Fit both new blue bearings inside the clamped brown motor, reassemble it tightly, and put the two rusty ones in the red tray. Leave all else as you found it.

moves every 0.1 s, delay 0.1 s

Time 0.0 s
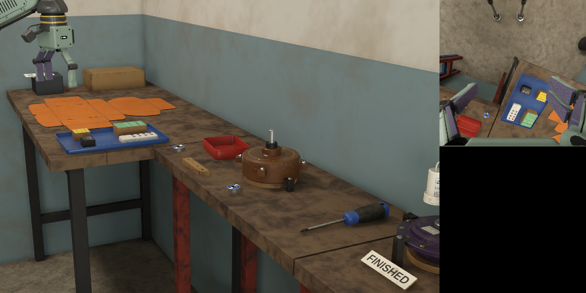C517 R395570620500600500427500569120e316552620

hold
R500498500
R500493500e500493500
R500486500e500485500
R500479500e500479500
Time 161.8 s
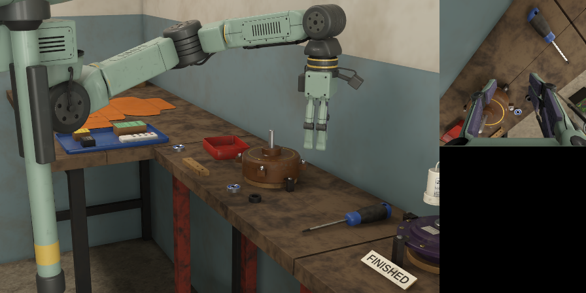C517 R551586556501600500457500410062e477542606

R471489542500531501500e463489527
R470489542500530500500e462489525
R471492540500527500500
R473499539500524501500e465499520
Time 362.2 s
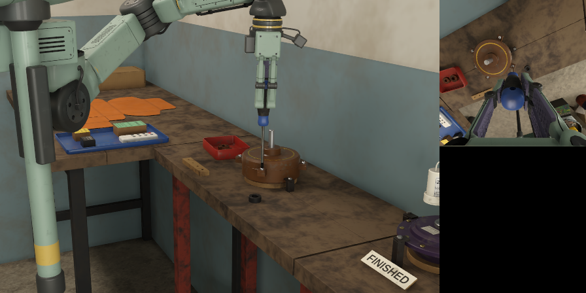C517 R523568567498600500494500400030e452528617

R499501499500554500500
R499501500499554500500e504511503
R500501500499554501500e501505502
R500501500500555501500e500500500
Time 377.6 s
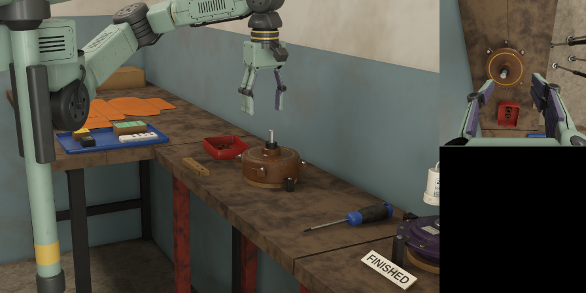C517 R523574582501600500410501457070e446534624

R483483492
R487487494
R493494497
hold
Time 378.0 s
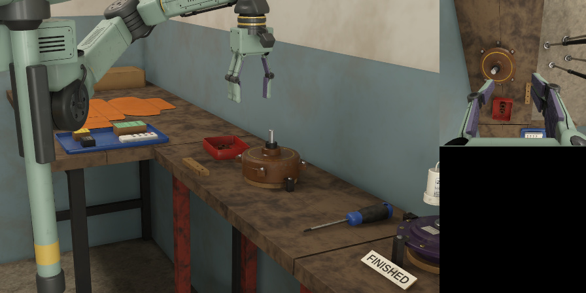C517 R516567579501600500410501457070e441530624

hold
hold
hold
hold
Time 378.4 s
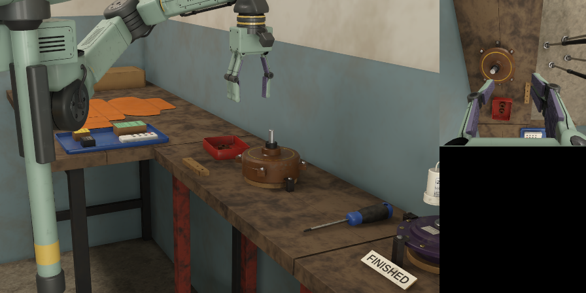C517 R516567579500600500410500457070e441529624

hold
hold
hold
hold
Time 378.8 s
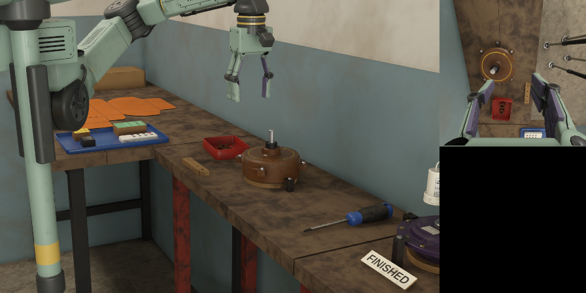C517 R516567579500600500410500457070e441529624

hold
hold
hold
hold
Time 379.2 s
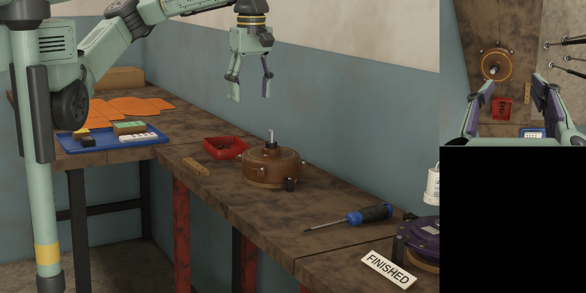C517 R516567579500600500410500457070e441529624

done
